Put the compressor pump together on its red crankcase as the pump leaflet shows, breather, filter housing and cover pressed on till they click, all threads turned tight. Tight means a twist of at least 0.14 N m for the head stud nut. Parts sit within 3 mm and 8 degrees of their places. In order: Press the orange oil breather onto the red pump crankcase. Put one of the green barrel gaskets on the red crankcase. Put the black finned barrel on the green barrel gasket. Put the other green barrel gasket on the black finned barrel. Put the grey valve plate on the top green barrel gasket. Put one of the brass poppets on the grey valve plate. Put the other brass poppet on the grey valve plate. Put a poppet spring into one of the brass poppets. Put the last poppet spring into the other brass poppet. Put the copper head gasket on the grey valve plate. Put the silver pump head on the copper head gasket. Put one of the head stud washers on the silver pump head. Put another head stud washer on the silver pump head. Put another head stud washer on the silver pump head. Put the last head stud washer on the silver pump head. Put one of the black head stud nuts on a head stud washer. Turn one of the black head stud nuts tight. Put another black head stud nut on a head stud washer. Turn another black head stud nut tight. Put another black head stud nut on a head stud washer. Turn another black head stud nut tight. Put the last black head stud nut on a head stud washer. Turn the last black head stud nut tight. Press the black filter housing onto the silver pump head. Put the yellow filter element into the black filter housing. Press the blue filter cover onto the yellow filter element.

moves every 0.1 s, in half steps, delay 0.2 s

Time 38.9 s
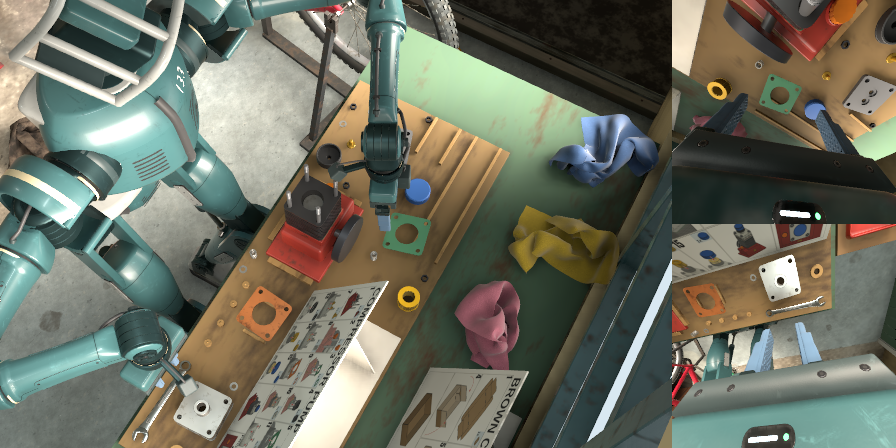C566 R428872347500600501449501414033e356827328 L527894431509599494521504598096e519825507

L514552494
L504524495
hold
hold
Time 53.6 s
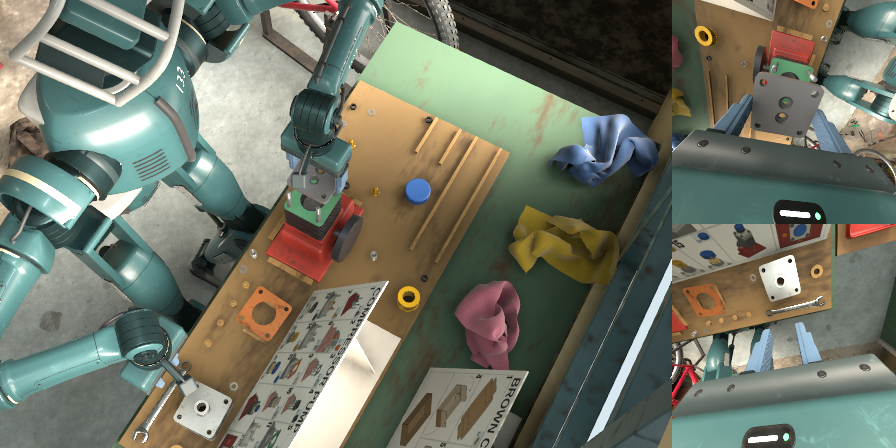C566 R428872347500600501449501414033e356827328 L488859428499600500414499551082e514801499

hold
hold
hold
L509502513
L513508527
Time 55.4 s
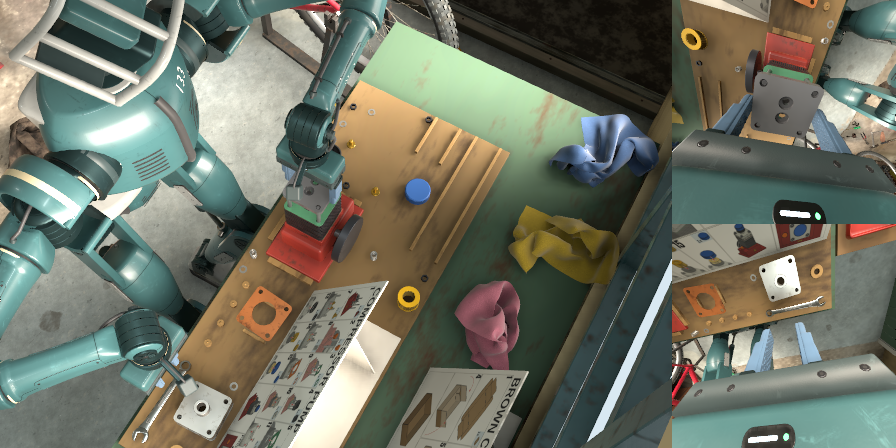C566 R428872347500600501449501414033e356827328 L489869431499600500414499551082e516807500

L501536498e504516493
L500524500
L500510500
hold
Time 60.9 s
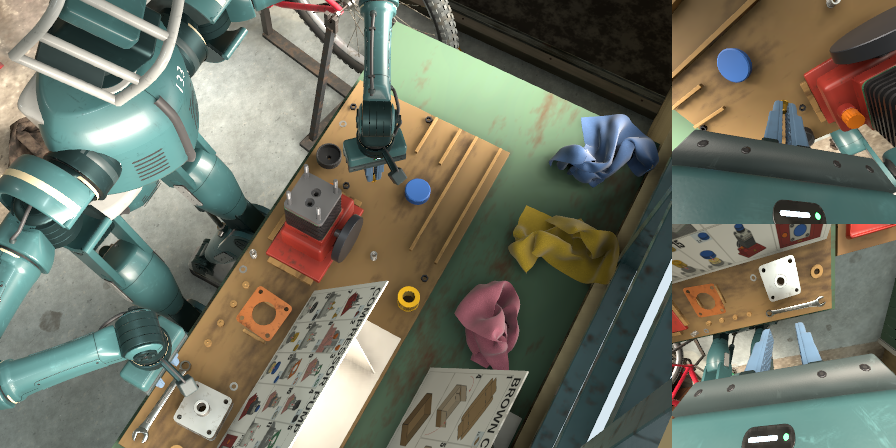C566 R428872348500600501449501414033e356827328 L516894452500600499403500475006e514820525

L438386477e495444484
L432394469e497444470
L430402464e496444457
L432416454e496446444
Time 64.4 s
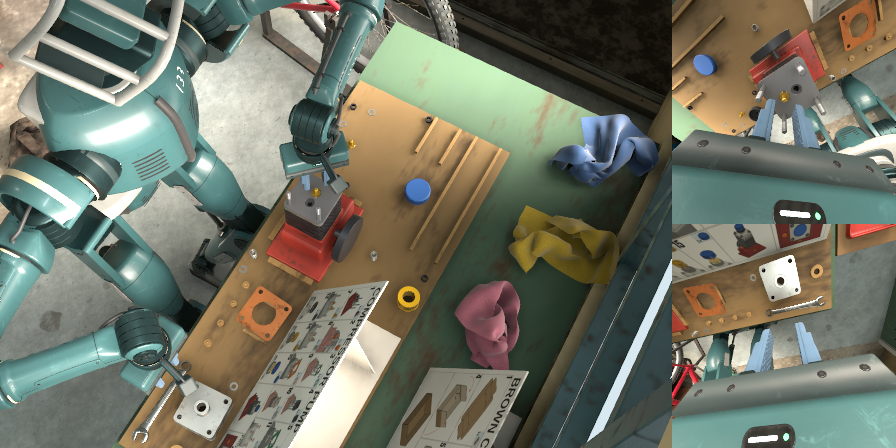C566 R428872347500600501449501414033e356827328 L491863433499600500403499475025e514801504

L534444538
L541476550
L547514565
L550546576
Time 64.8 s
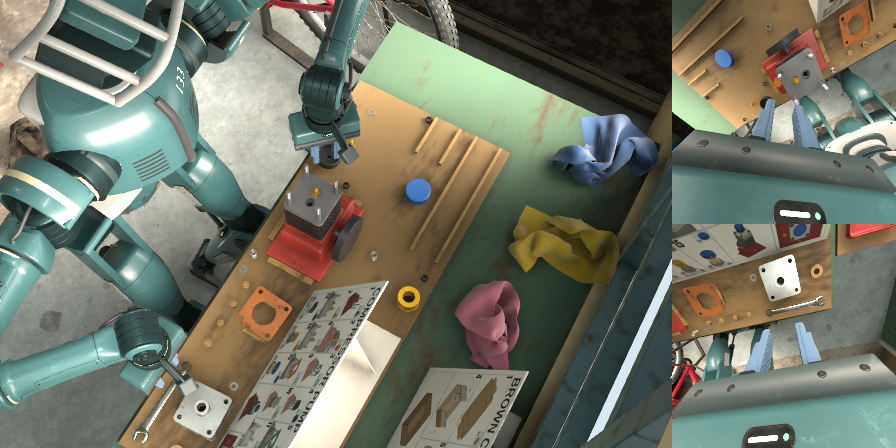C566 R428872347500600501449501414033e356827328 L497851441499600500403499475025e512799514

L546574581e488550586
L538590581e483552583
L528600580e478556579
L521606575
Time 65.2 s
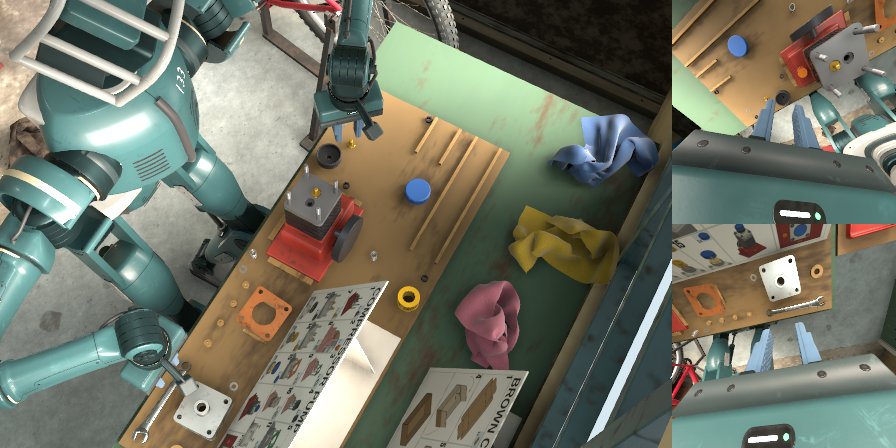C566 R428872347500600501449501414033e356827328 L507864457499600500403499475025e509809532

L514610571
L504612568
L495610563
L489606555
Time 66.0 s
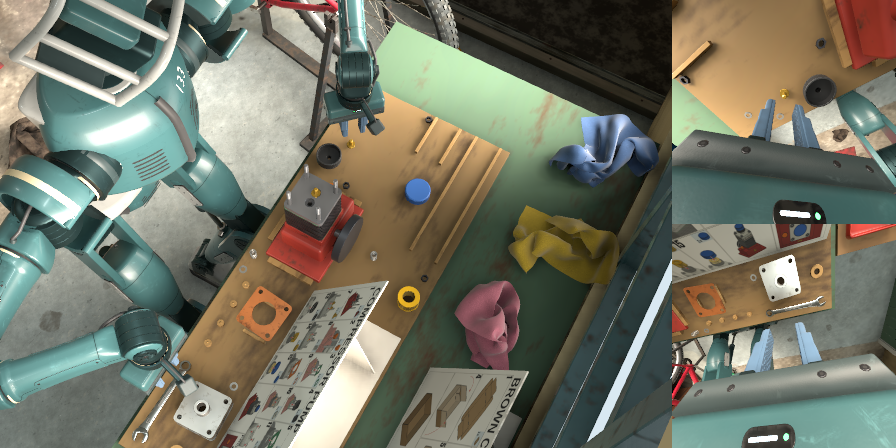C566 R428872347500600501449501414033e356827328 L507905480499600500403499475025e500827551

L500500500
hold
L500502500
L501522498
L502544494
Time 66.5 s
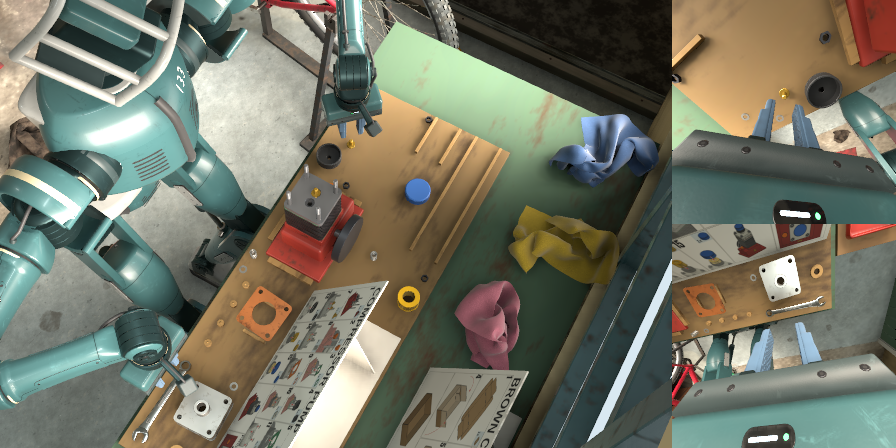C566 R428872347500600501449501414033e356827328 L507907481499600500403499475025e500827551

L501550496498500499500
L501542498
L498524499
L500508500
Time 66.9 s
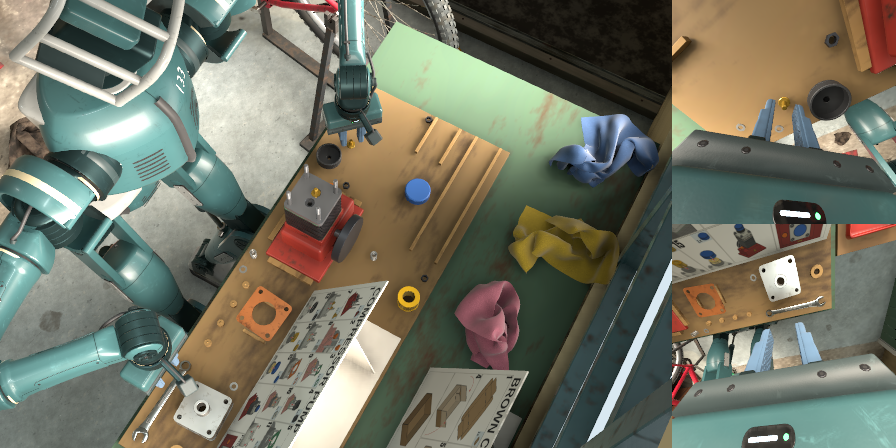C566 R428872347500600501449501414033e356827328 L507915480500600499403499475025e502830549

hold
L500498500501500498475
L500500500
L500500500
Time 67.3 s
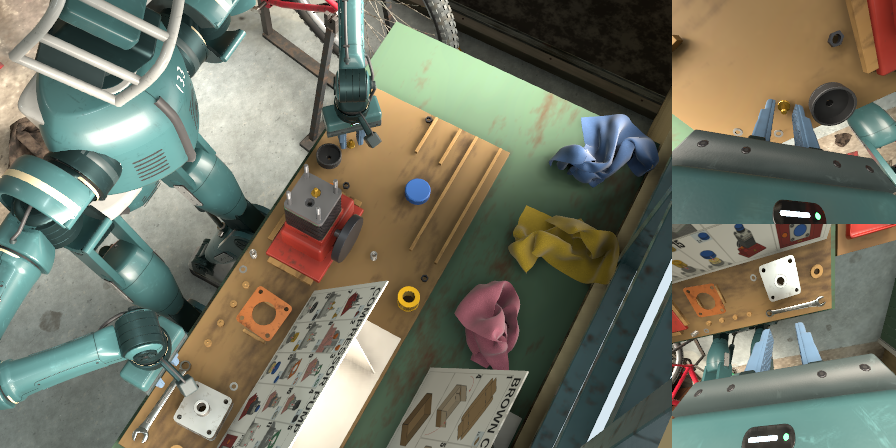C566 R428872348500600501449501414033e356827328 L507916480500600499403500475021e502830548

hold
hold
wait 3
L502472501
L504438501
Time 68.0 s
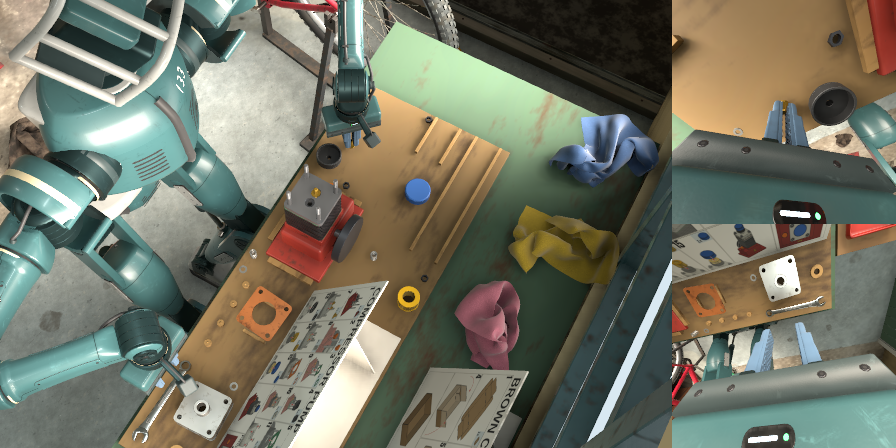C566 R428872347500600501449501414033e356827328 L507917480500600499403500475006e502830548

L508402500
L513382500
L515370492e489464509
L514366481501498502500
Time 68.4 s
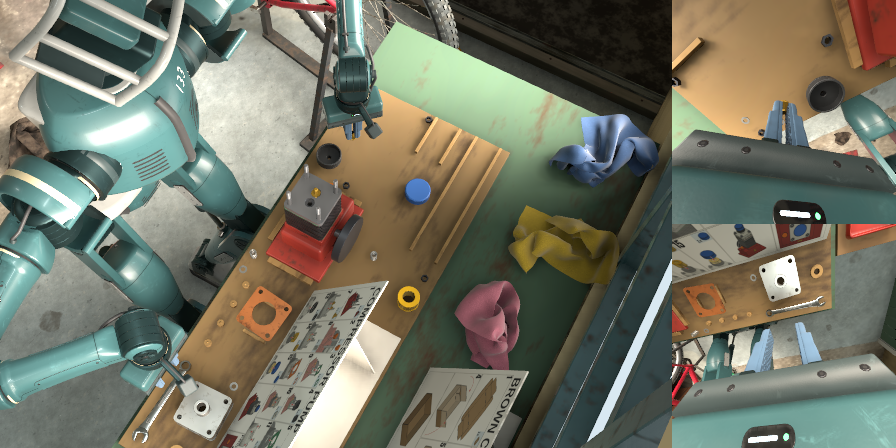C566 R428872347500600501449501414033e356827328 L509902480501600499403500475007e498826553

L508370461
L495380440
L480398416
L467414398e548430404
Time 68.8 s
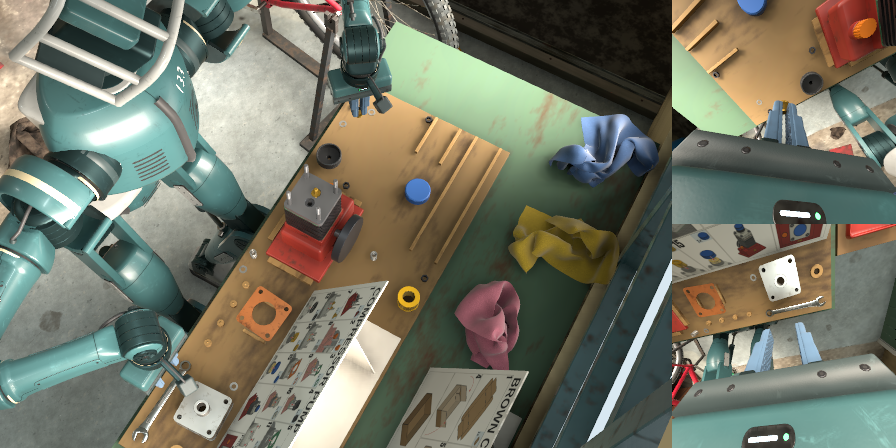C566 R428872348500600501449501414033e356827328 L511875475500600499403500474007e501817548

L455440386e545432388
L447460379498500499500e538442378
L439486377e530456369
L436506380e522468369
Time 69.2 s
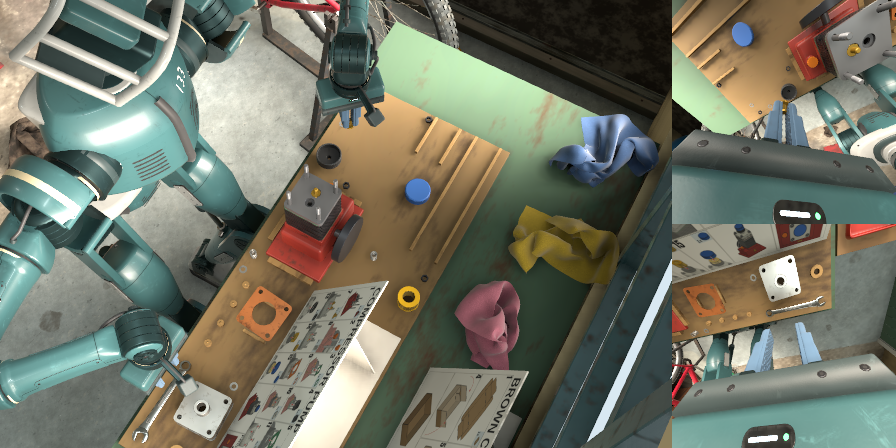C566 R428872347500600501449501414033e356827328 L503859454500600500403500474007e511804525

L442532394e514488379
L452552416e510506399
L470562447e507516431
L485558473e507522462
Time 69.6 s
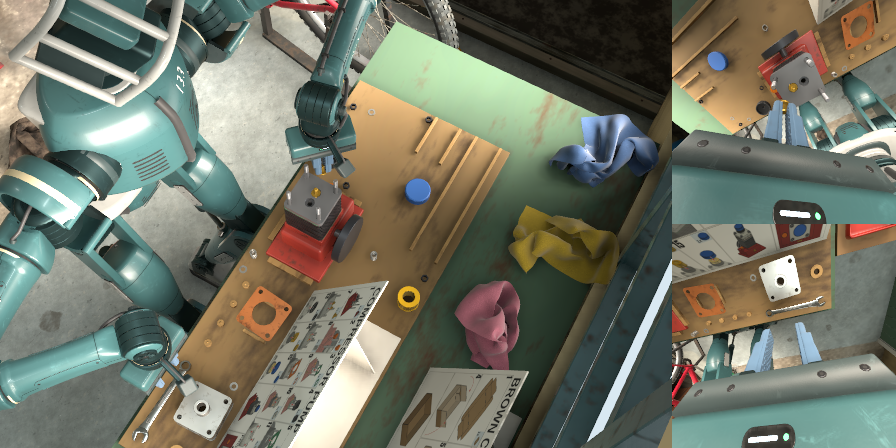C566 R428872347500600501449501414033e356827328 L491862431500600500403500474007e514800500

L495538488
hold
L500502500
hold
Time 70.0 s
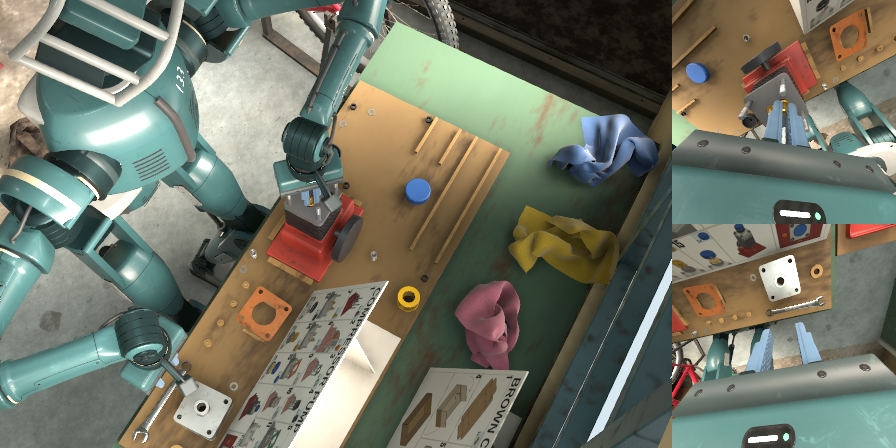C566 R428872348500600501449501414033e356827328 L488871426500600499403500474007e515803495

L499502502
L499510510
L497520516502500501500
L496524513
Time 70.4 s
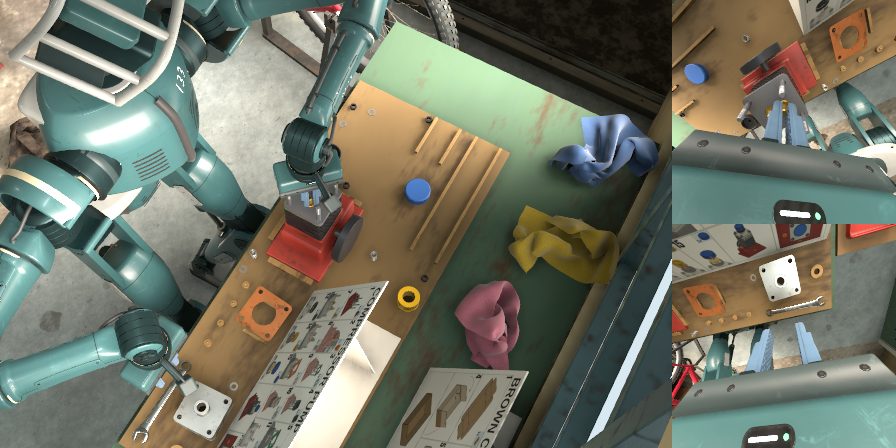C566 R428872347500600501449501414033e356827328 L488872427500600499403500474007e515804495

L498522506
L500514500
hold
hold
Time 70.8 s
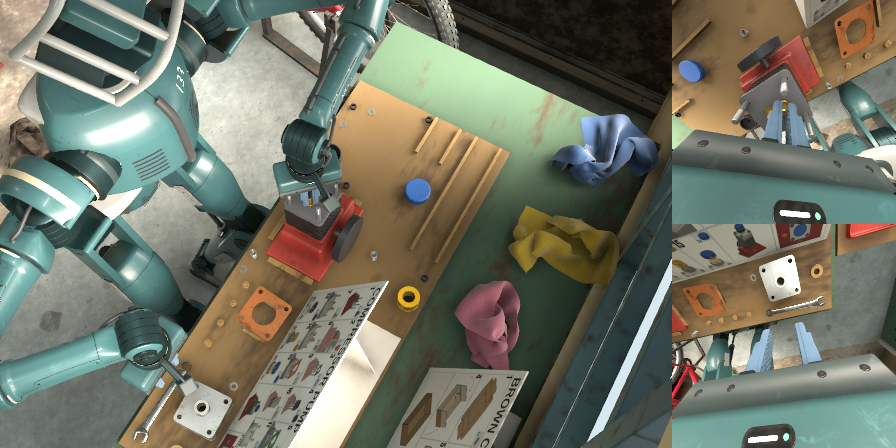C566 R428872347500600501449501414033e356827328 L487876428500600500403500474007e516806496

hold
L500500500500500500511
hold
hold
hold
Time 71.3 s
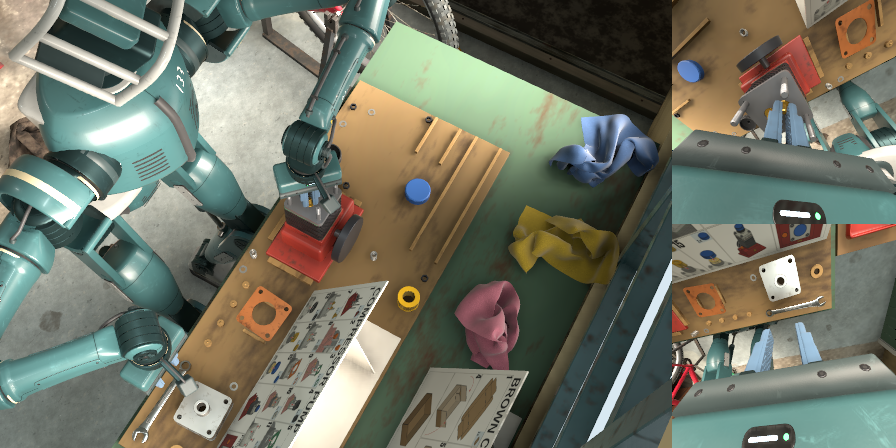C566 R428872347500600501449501414033e356827328 L487876428500600500403500474016e516806496

R509496505500500500493 L500486500
R523490515 L500464500
R543478532500498500500 L506444508
R566464552500492500500e597482476 L514432521500498500500
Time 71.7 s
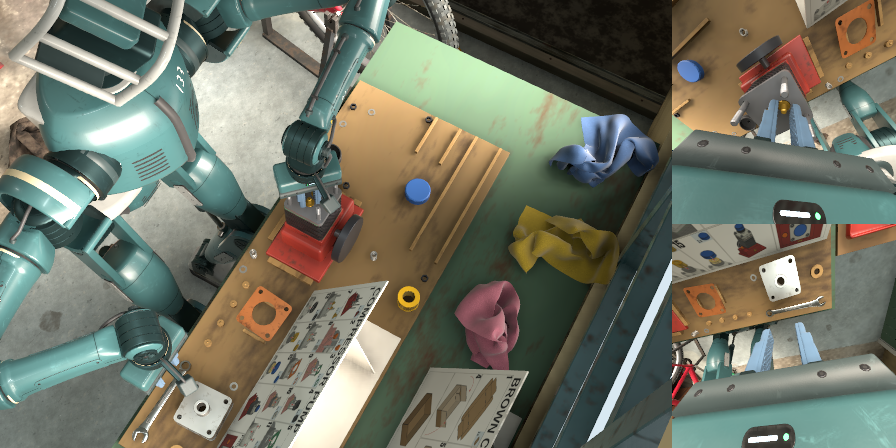C566 R429871348500600501449501414026e359827327 L487874428500600500403500474018e515804496

R577458576500484500500e622474477 L531434541500490500500
R577462597500476500500e638468488 L549444565500480500500
R568478613500472500500e642468502 L565466589502468501500
R557496622500468500500 L571488601502460501500
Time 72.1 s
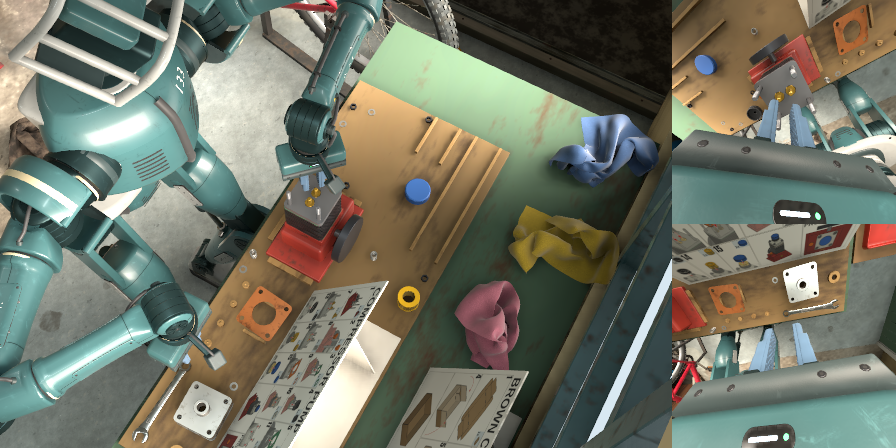C566 R442864360499600501456500410026e383822323 L492861434500600500405500470018e513800508

R545514627500464500500 L574510606500452500500e472528617
R537530626501462498500 L572528606500450500500
R527548623502462499500 L569544603502448501500
R521566617502462499500e613520554 L566558598502450501500
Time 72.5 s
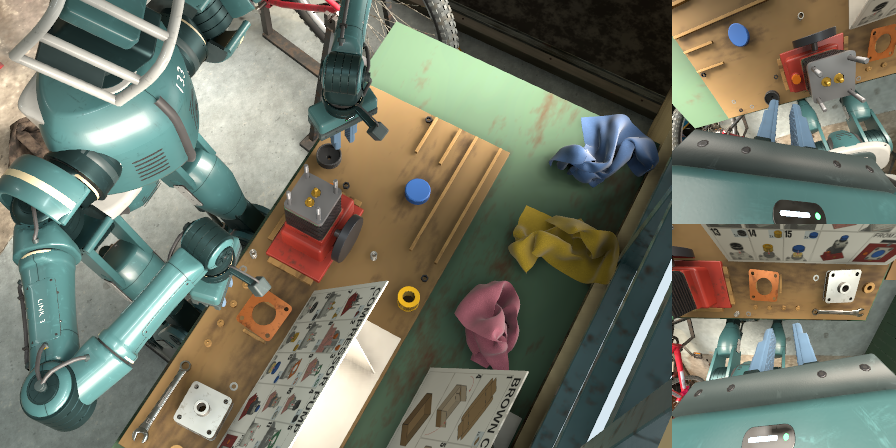C566 R454864386499600500479500402026e412818328 L506860455500600499418499443018e508806533

R514584605502464499500 L560570592502456499500
R510600591501464498500 L553580585501462498500
R505612573502468499500 L540578567501474498500
R503620553502472499500 L526566544501486498500e482520524
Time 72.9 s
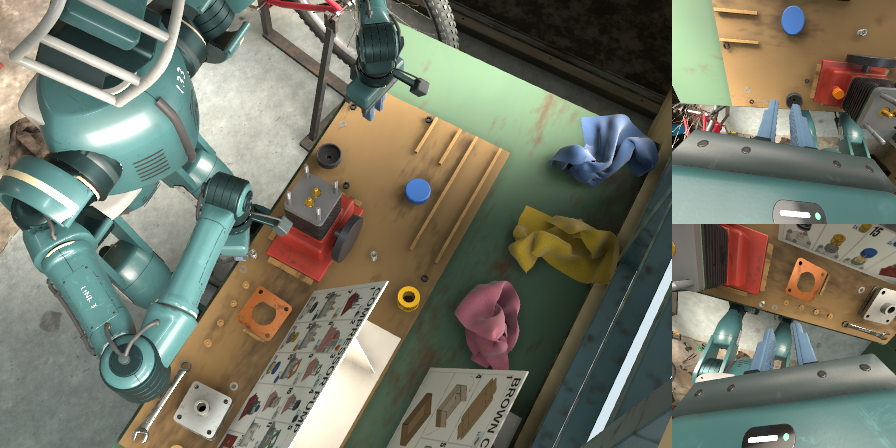C566 R458879409499600500505500400026e434825340 L519872474499600500441499419018e501818549

R500610534501478498500 L514544521
R497590516500486500500 L506520508
R499558504500492500500
hold
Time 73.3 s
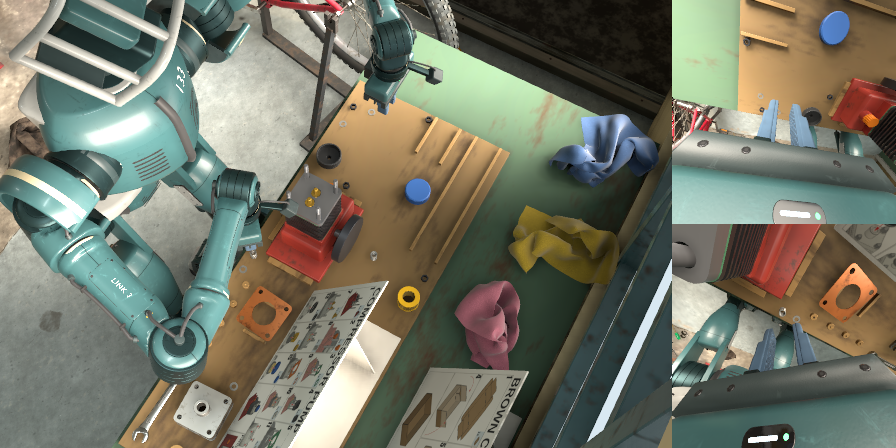C566 R458901419499600500523500403026e441838347 L524884482500600499449499414018e498821552

R501506498
hold
hold
R501524498
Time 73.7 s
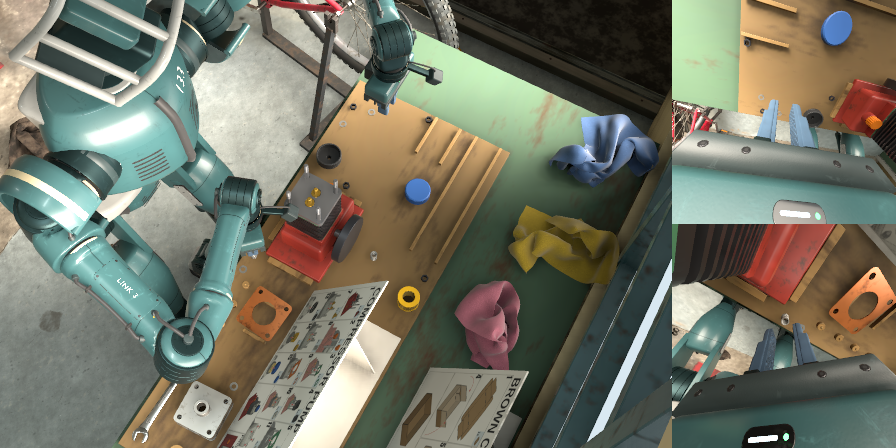C566 R458906419499600500525500403026e441840347 L524884482500600499449500414018e498821552

R501546496
R501554496
R501544498
R500526500
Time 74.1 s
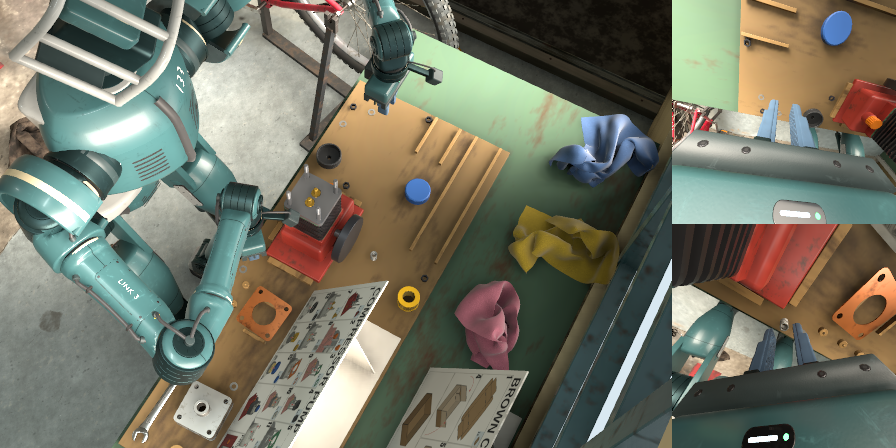C566 R458914419499600500525501403026e440844347 L524884482500600499449500414018e498821552

hold
hold
R500500500500502500475
hold
hold
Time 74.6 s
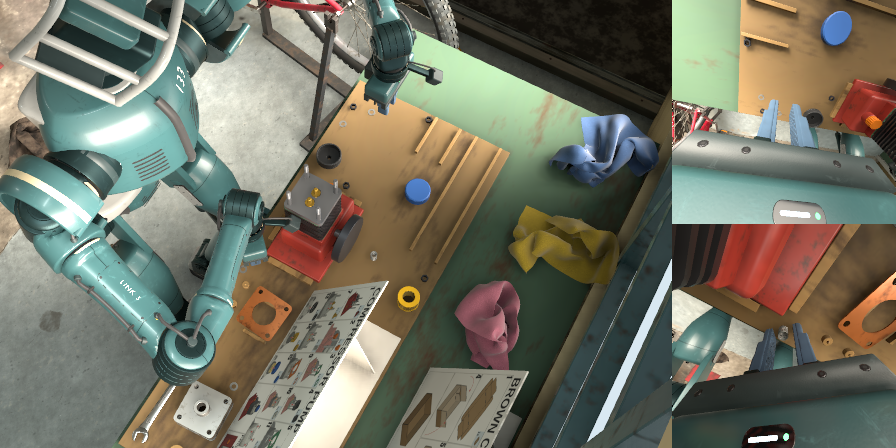C566 R458917419499600500525501403026e440846348 L524884482500600499449500414018e498821552

hold
hold
hold
hold
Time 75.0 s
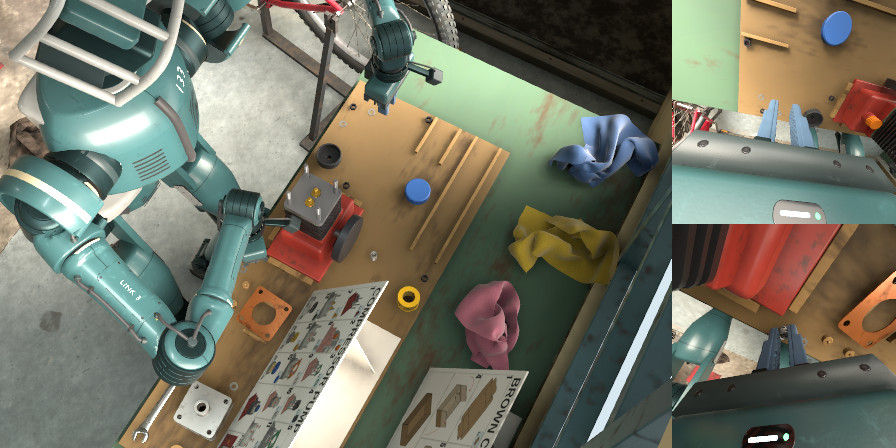C566 R458917419499600500524501403012e440846348 L524884482500600499449500414018e498821552

hold
R500472500
R502440501
R506406502
R509386505
R515374507
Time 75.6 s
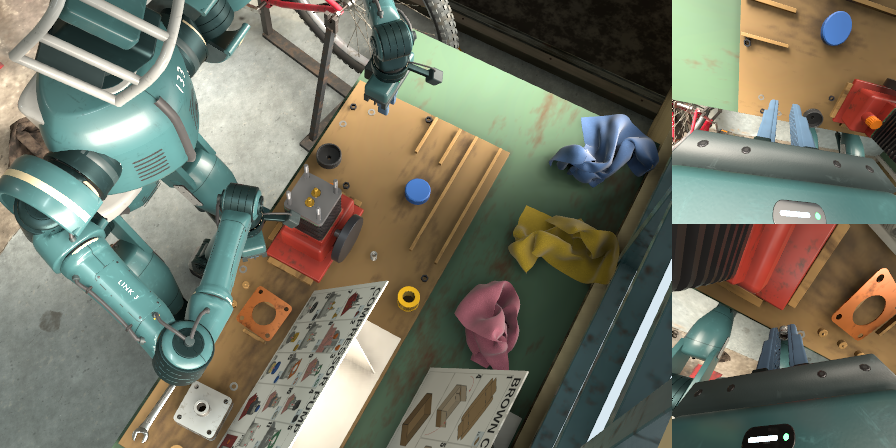C566 R459906419500600500524501403012e440840347 L524884482500600499449500414018e498821552

R520370510
R529370515
R540372519
R552382522
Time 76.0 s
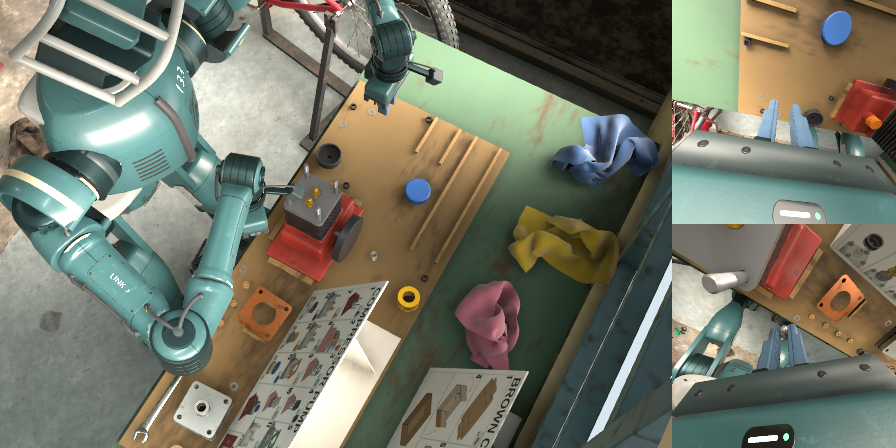C566 R463880421500600500525500403012e443825348 L524884482500600500449500414018e498821552

R564398524
R570432524
R573466522
R570508517e522496536
